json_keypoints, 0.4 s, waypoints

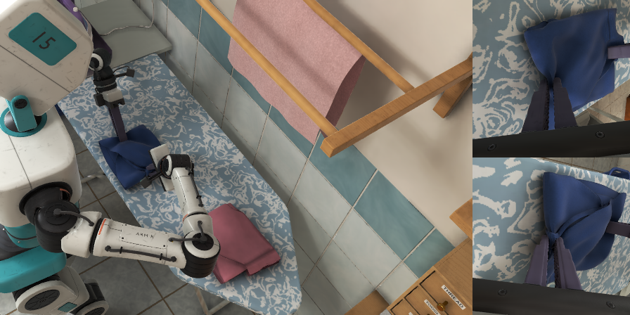R 390 -6 23, -1 56 -83, -2 83 56, 10. L 361 156 21, 1 -56 -83, 2 -83 56, 8. Base. Camera -20 -817 1361, 40 44 -80, 84 -52 14
{"right": {"points": [391.2, -74.0, 122.5, 390.0, -18.6, 15.0, 389.4, 6.0, 31.8]}, "left": {"points": [359.4, 223.2, 120.3, 361.1, 143.9, 29.1, 360.6, 167.1, 13.3]}, "base": [0.0, 0.0, 0.000]}

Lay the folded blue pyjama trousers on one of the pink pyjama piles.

{"right": {"points": [391.3, -79.0, 126.7, 389.0, -19.8, 21.6, 388.6, 1.4, 36.8]}, "left": {"points": [359.6, 229.7, 125.1, 361.2, 147.9, 36.3, 360.6, 169.6, 20.4]}, "base": [-0.2, 0.0, 0.000]}
